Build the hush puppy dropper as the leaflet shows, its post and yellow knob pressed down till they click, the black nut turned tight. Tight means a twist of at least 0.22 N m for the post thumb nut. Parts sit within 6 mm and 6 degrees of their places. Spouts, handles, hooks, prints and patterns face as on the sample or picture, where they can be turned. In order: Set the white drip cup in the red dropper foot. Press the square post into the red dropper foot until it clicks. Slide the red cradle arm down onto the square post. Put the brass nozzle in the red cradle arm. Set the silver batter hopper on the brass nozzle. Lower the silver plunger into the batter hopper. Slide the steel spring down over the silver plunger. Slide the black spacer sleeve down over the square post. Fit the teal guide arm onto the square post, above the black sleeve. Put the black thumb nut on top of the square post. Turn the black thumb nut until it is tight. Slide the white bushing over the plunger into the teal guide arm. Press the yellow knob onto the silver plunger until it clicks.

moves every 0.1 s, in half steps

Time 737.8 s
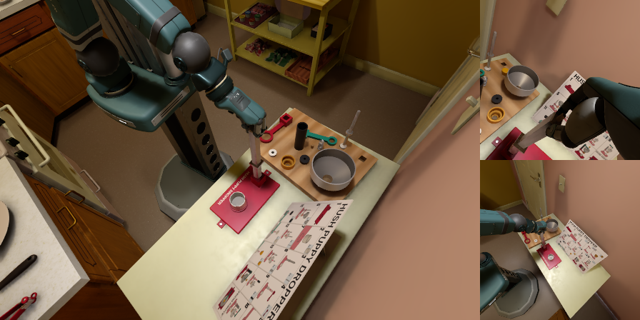C559 R492621343504600505580500440005t515533624i516560625m507545563e402519393

R497504501
hold
hold
hold
R500518500502502501500
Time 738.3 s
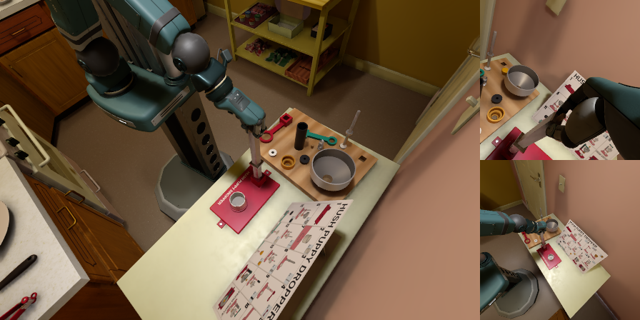C559 R492621343504600506579500439005t516533624i516560625m507545563e402519393

R498534499
R499538497501502498500
R497534497501504498500
R498528499
R498524499
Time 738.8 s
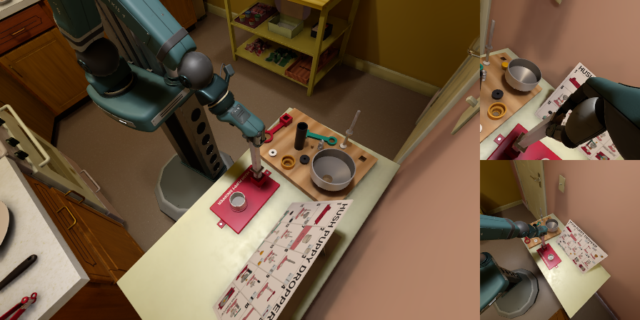C559 R492631342505600507578500437005t516533624i516560625m507545563e407522390

R500520500
R497524501
R497524501
hold
hold
R497510501
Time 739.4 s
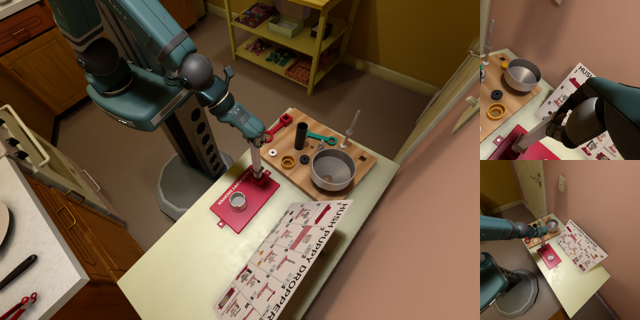C559 R492632342506600506578499437005t516533624i516560625m507545563e408522389

R497500501
R497500501
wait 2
Rt502520493i504480492
R497502501t500501500i500499500
Rt500498500i499502500
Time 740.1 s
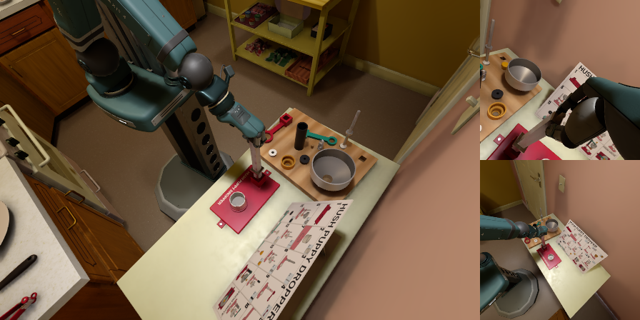C559 R491631342505600506578500437006t516532624i517561625m507545563e407522390

Rt500496500i499503500
Rt499489500i499510500m500500502
R500500500t499477500i500524499m500497504
Rt499481500i499521499m500498507
Ri500512500m500499507
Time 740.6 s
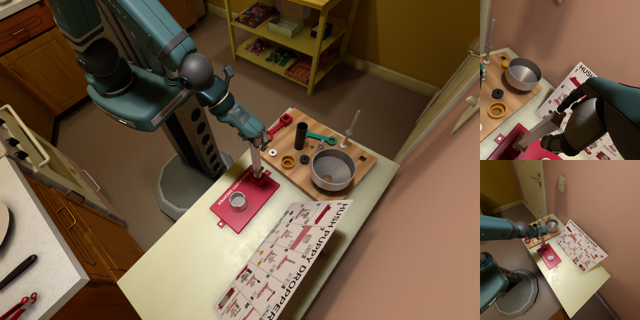C559 R491632342505600507578500437035t515513624i515583625m507542567e408522389

Rt500496500i500502500m499501506
Rm499501504
Ri500499500
Rm500500502
Rm500500501
hold
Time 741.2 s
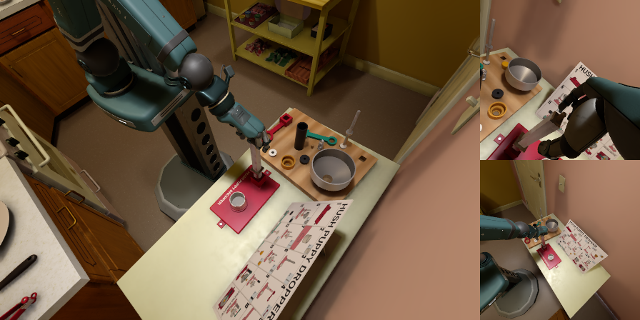C559 R491632342505600507578500437040t515509624i515584625m506543574e407522389

R500492500
R498476499
R498460499
R498450499
R499454497
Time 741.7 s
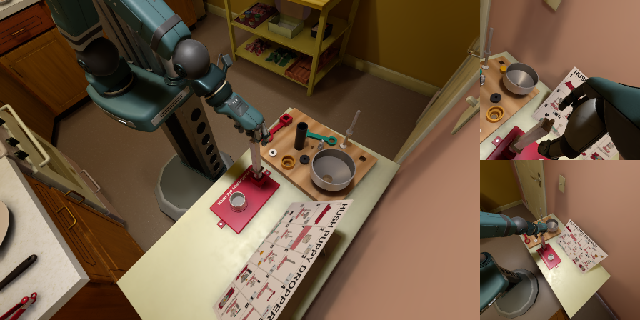C559 R491623342505600506578500437040t515509624i515584625m506543574e404520392

R499464497
R498478499
hold
R500498500
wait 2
Ri500501500m500500501
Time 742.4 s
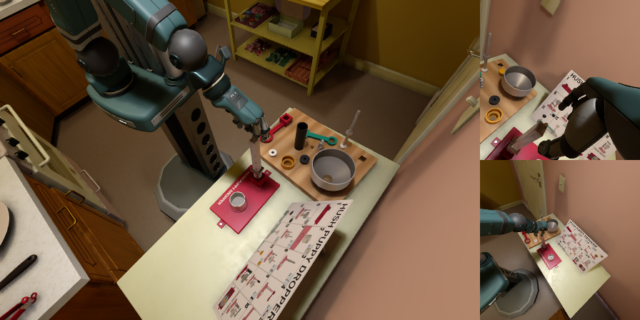C559 R491619342505600506578500437040t515509624i515584625m506543574e401519393

Rt500495501i502506501m500501512
Rt500488500i505511501m499514534
Rt500482499i506517499m499537546
Rt500484498i506512499m501558537
Ri504509499m501545518
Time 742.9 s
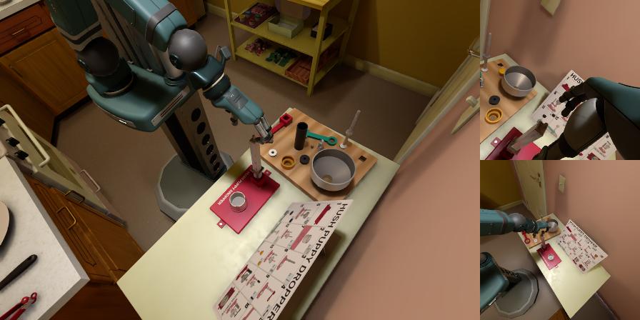C559 R491619342505600506578500437081t515492624i521601625m505576622e401519393

Ri503505499m501527502
Rm501512499
Rt500499500
hold
R495504496t500515501i500488501m500488500
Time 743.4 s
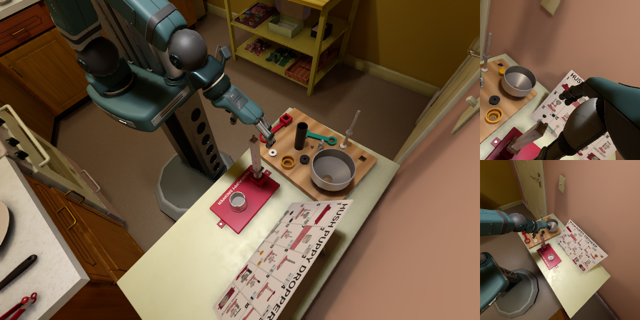C559 R491619341505600506578500437096t515488623i524605624m507605625e401519393

R482516486495498502500t500514501i500485501
R467532475489494504500t500513500i500487500m500487500
R453548469484490506500t500511500i500489500m500487501
R442564468482486507500i500497500m500495500
R437578475479484508500t500504500i500497500m500498500
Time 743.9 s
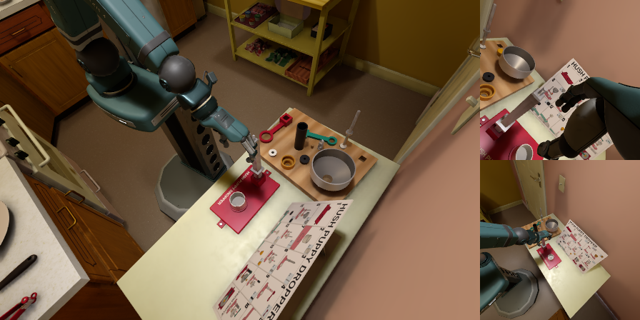C559 R481629335500600496582497443064t515507624i524587625m506586626e402520390

R436586481478482510500t500507500i500496500m500497499
R437590486477480512500t501521498i499489500m500489499
R438592486477480512500t500502500i500499500m500499500
R439590489477480512500t500496500i500501500m500500501
R443586491479482513500
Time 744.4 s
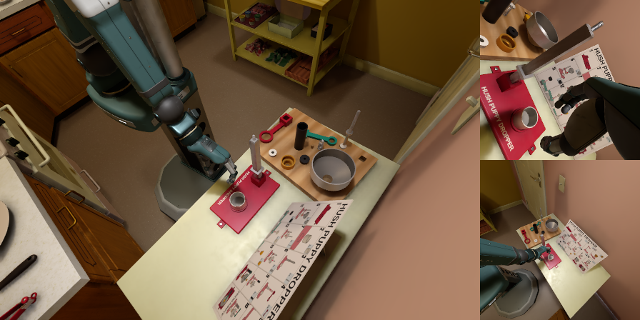C559 R463656330492596472592497462055t515514624i524583625m507584625e409525380

R449574491482484512500
R457560492484488511500t500498500
R467544495490492509500
R479530498493494506500
R490512498
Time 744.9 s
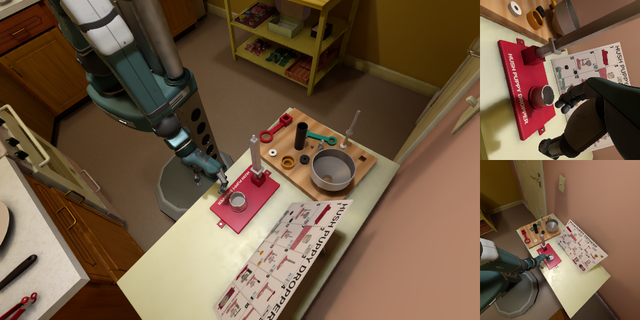C559 R454669329488591461596500471058t515511624i524583625m507583626e416534370

R496502498
hold
hold
B499500499
B495500498
B489500496
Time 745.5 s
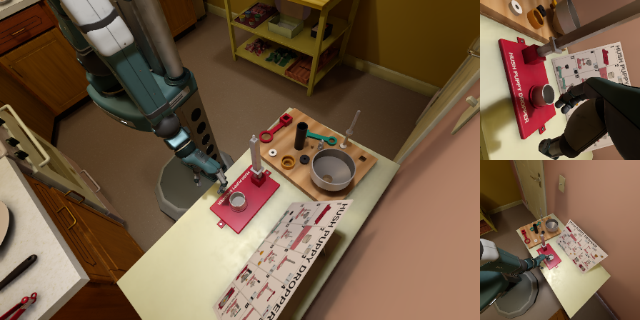C559 R454669329488591461596500470058t515511624i524583625m507583626e416534370

B482500493
B475500490
B468500487
B463501484
B457501482
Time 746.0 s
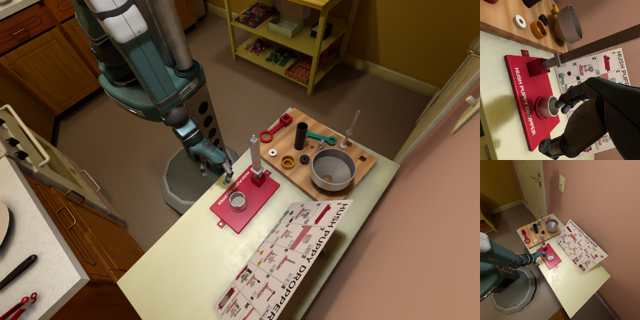C559 R458669338486591462594500466058t515511624i524583625m507583626e422534381

B451501482
B447501481
B443501478
B439501476
B435502474
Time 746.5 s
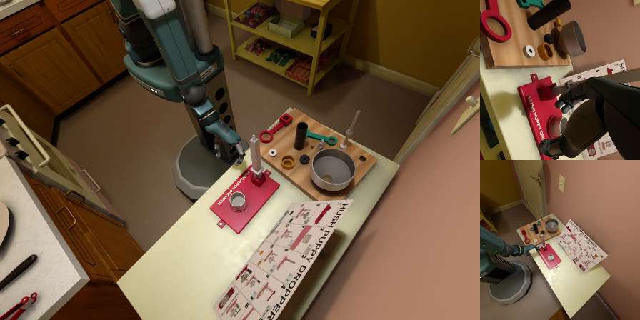C559 R469669357483591463591500459058t515511624i524583625m507583626e437534403

B433502473
B430502474
R500500500 B429502474
B428502473
B428502473
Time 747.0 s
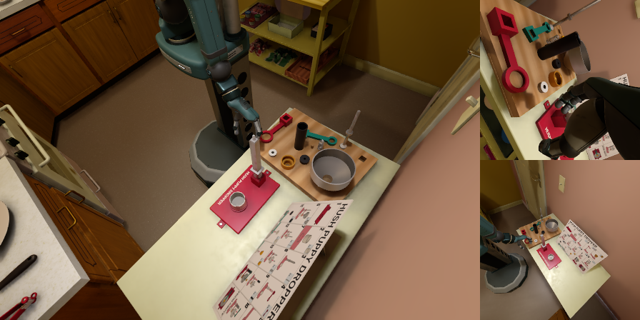C559 R483669377480591465587500450058t515511624i524583625m507583626e457534428

B428502472
B429502472
B431502474
B434502475
B436502476
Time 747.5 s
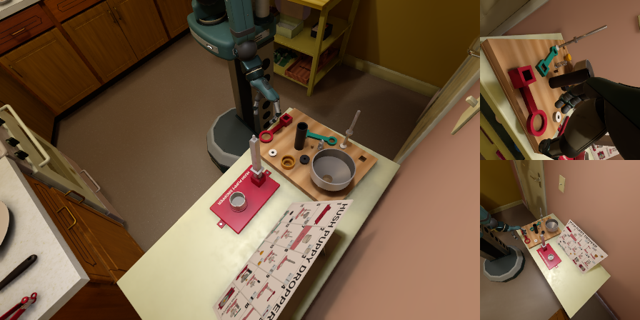C559 R503669400476591467581500441058t515511624i524583625m507583626e481534451

B440501477
B444501479
B448501479
B453501481
R500500500 B458501484
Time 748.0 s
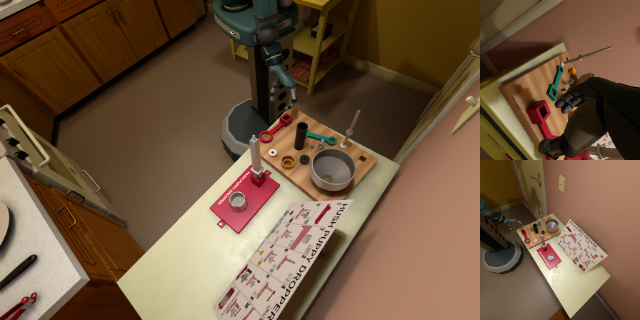C559 R518669415473591469575500434058t515511624i524583625m507583626e501534468

B464501487
B471501490
B477500492
B483500494
B490500495
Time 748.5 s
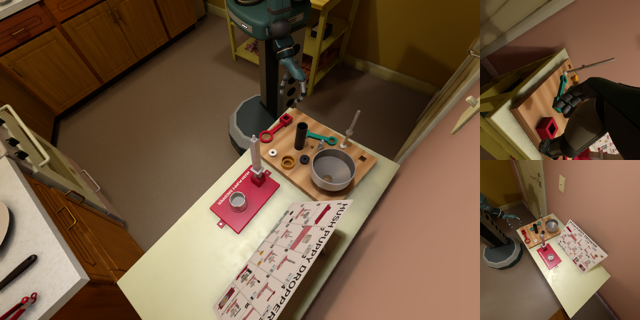C559 R527669422472591470573500432058t515511624i524583625m507583626e511534475

hold
hold
hold
hold
R501500498 B500500500
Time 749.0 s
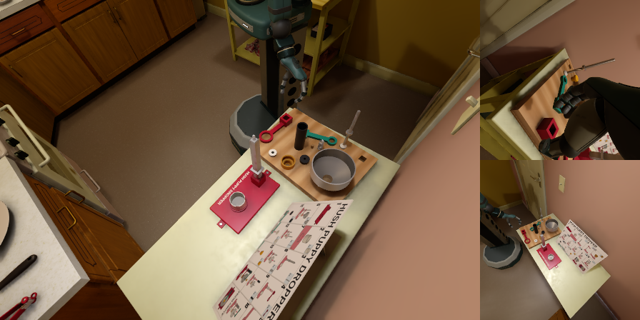C559 R528669422472591471573500431058t515511624i524583625m507583626e512534476

R497508486500502500500
R494518473500504500500
R493526460500504500500
R494532449500504500500
R493536451500506500500
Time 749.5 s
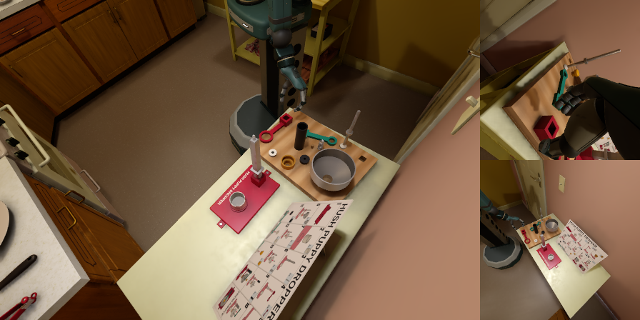C559 R526673415471591472571500429058t515511624i524583625m507583626e512540469

R490536458
R490532474498504499500
R490530487498504499500
R492526492
R494520493
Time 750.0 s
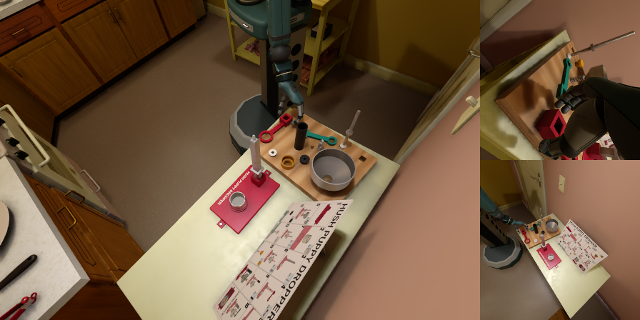C559 R524683407470591472568500426058t515511624i524583625m507583626e512548461

R494510498
hold
hold
hold
Rt500505500i500495500m500495500
hold
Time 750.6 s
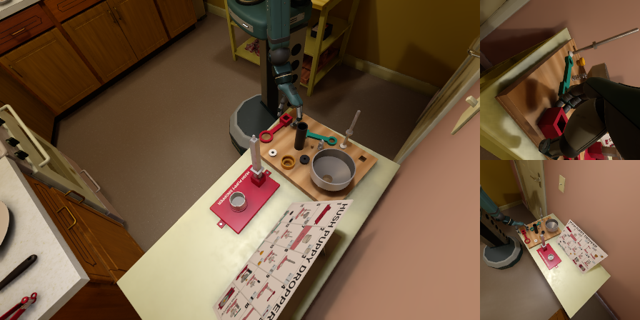C559 R523684406470591472568500426056t515511624i524582626m507582626e512549461

R500500500t500505500i500495500m500494500
Rt500504500i500495500m500494500
Rt500504500i500495500m500494500
Rt500504500i500495500m500494500
Rt500504500i500495500m500494500
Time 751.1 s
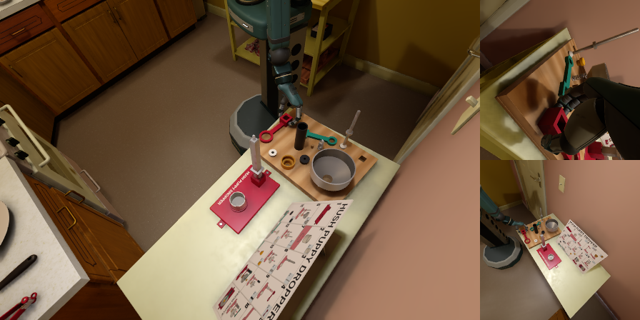C559 R523684406470591472568500426040t515518624i524574626m506573626e512549461

Rt500504500i500495500m500494500
Rt500504500i500494500m500494500
Rt500499500i500494500m500499499
Rt500501500i500499500m500498499
Rt501517497i499494498m500492497
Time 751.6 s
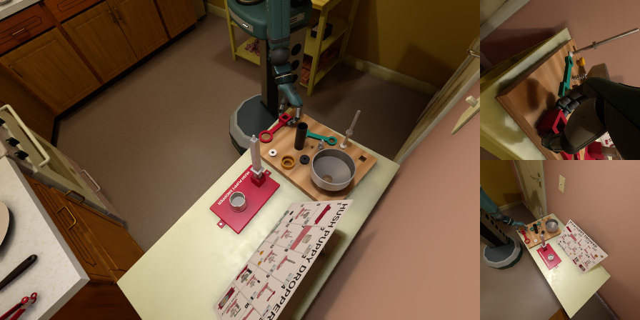C559 R523684406470591472568500426035t515519625i524568626m506568625e512549461

Rt503533490i498487496m499485494
Rt505542483i498481493m499480491
hold
Rt504540484i498479493m499479491
Rm498478491
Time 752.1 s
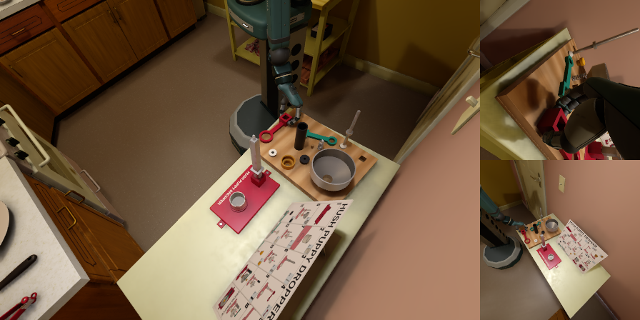C559 R523684406470591472568500426030t516523624i524568625m507568625e512549461

hold
hold
R500486500
R500472500
R499466502
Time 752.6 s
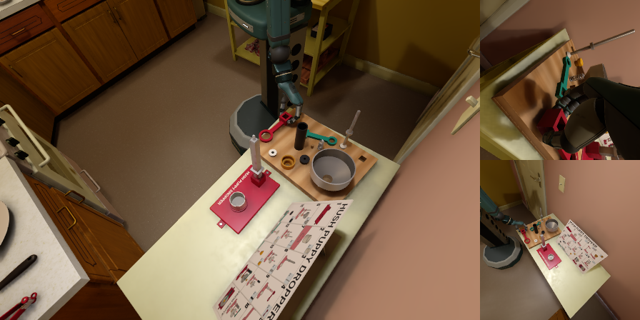C559 R523682406470591472568500426030t515523624i524568625m506567626e511547462

R500464500
R499458493
R495450487500502500500
R493436475499502502500
R492424464
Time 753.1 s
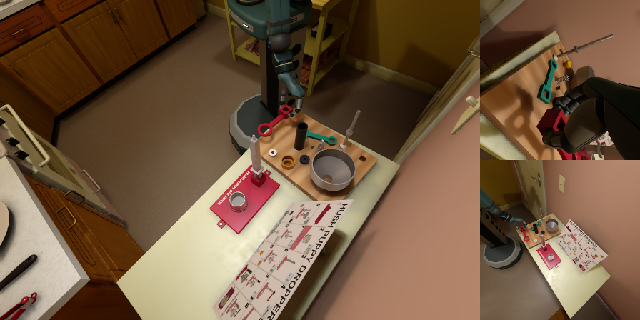C559 R523669403469591472567500426030t515523624i524568625m506567626e509538470

R489416456498502504500
R488412451
R488410451497502503500
R488410451
R488408451497502503500
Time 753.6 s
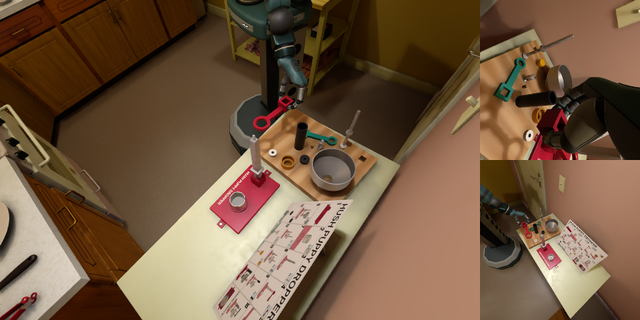C559 R520645390467590471566500425030t515523624i524568625m506567626e504529481

R488410453
R488412453497502503500
R489416456
R490428463498500504500
R491440470
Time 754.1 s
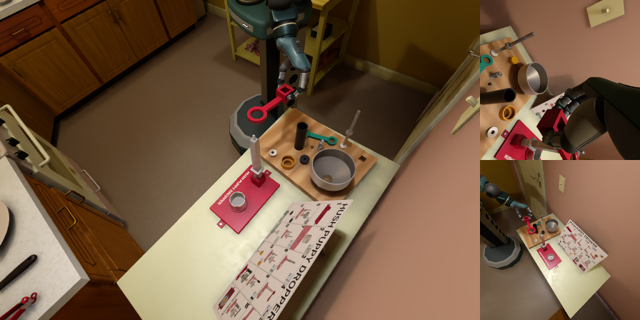C559 R517622378465589470566500424030t515523624i524568625m506567626e502525487

R494454478
R496468485
R497484492497500501500
hold
hold
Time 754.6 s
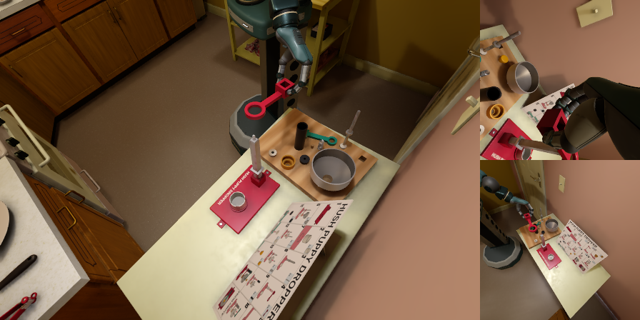C559 R516615375464588469566500425030t515523624i524568625m506567626e501524487

hold
hold
R498500499
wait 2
R499500502
hold
R500500500
B503500501
B512500505
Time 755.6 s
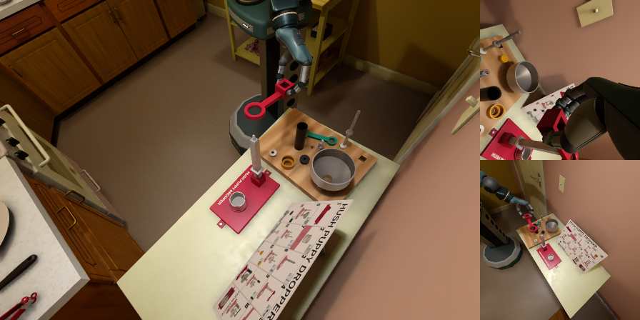C559 R516615375464588469566500425030t515523624i524568625m506567626e501525487

B524500510
Rt503540483m500480491 B537500515
B547501518
B555501522
R500500500 B560501523
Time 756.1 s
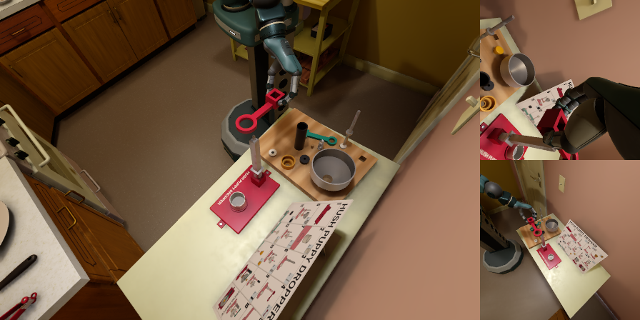C559 R508615364466588467570500429030t515523624i524567625m507567626e486525476

B562501525
B562502525
B559501524
B553501520
B545501518
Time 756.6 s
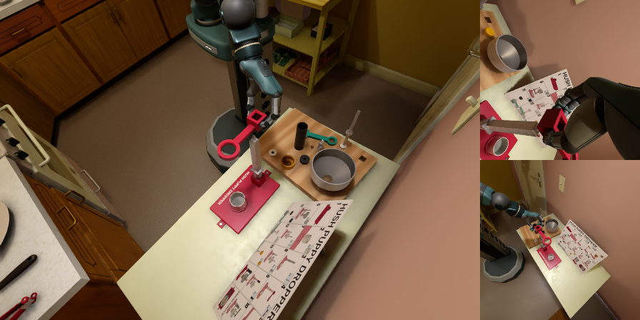C559 R495615347470588464576500435030t515523624i525567625m507567626e464525457

B534501514
B522500508
R499498502 B510500503
R499498502
hold
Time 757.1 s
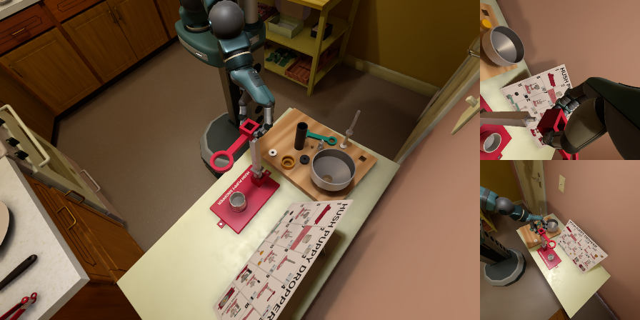C559 R492615342471588463578500437030t515523624i525567625m507567626e457525450

hold
Rt505541483i496479493
hold
hold
R504512506502502496500
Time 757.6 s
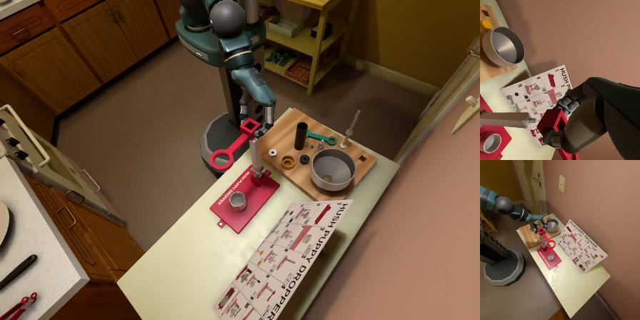C559 R492615342470588463578500437030t515523624i523568625m507567626e457525450

R509526508502506494500
R508534508502504494500
R503534503
R500526500500500500500
R500520500
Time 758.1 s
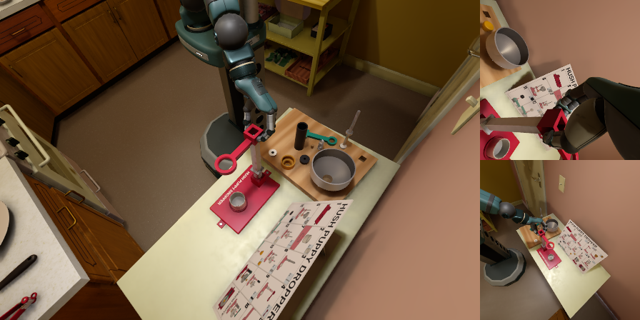C559 R493623343472590465576498435030t515523624i523568625m507567626e458526447

R499518502
R499514502
R498508499
hold
hold
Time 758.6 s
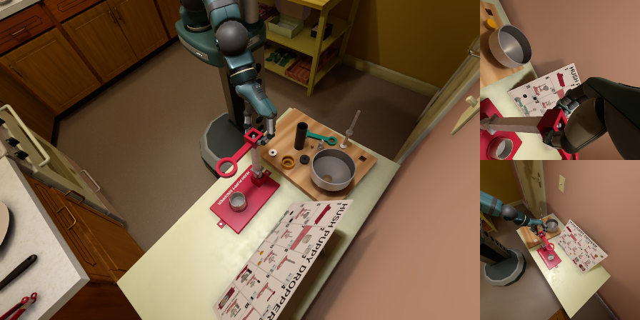C559 R493626343472590465576498435030t515523624i523568625m507567626e459527445

hold
R500518500
R500540500
R500562500
R500572500
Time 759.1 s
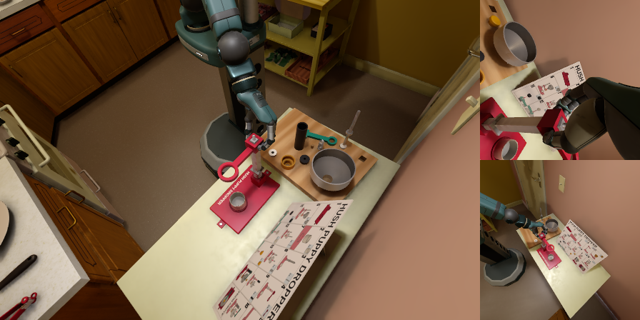C559 R493634343472590465576498435030t515522624i523568625m507567626e460530442

R499576502
R499578502
R500578500
R498574499
R500562500
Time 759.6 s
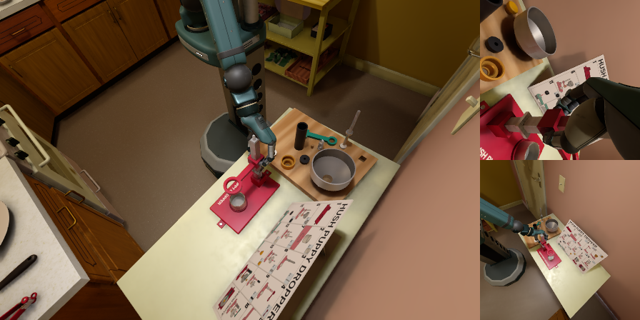C559 R493655343472590465576499435030t515523624i523568625m507567626e464540431

R499548502
R499534502
R500522500
R500512500
hold
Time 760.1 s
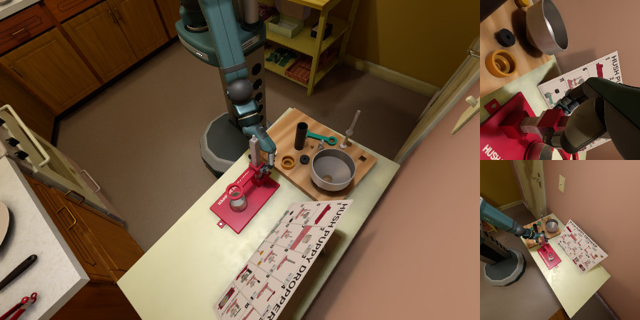C559 R493664343472590465576498435030t515523624i523568625m507567626e466545427

hold
Rt503532489i499484495m499485494
Rt501511498i500495499m500495499
Rt500499500i500501500m500501500
Rt500497500i499503500m500503500
